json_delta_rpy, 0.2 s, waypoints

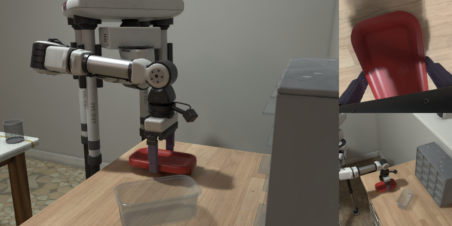R 672 -64 939, 1 0 -100, 72 -69 1, 97. Camera 1377 -335 1265, -89 37 -26, 38 92 0

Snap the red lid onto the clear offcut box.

{"arm": {"position": {"x": 90.3, "y": -38.0, "z": 70.2}, "rotation": {"roll": -2.1, "pitch": 1.3, "yaw": 19.6}, "grip": 0.79}}
